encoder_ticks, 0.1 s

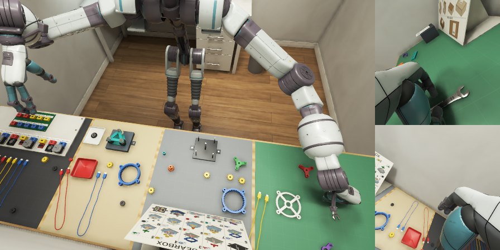R joints 90 66 -35 120 -109 99 -139, 630 -354 470, 0 0 -100, 100 0 0, 119, tips 21 -14 152, 30 130 154, 6 130 155. L joints 64 58 -40 55 28 -78 87, 698 849 16, 0 3 -100, 4 -100 -3, 11, tips 24 -36 133, 26 -80 135, 8 -54 93. Torso joints 486. Base. Camera 978 263 984, -50 -13 -85, -18 98 -4
3071,2798,1653,3410,810,3171,471,119,21,-14,152,30,130,154,6,130,155,2781,2707,1592,2678,2365,1157,3043,11,24,-36,133,26,-80,135,8,-54,93,486,0,0,2048

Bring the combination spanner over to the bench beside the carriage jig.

3071,2798,1653,3410,810,3171,471,119,21,-14,152,30,130,154,6,130,155,2779,2702,1592,2670,2362,1163,3044,11,24,-36,133,26,-81,135,8,-54,92,486,0,0,2048
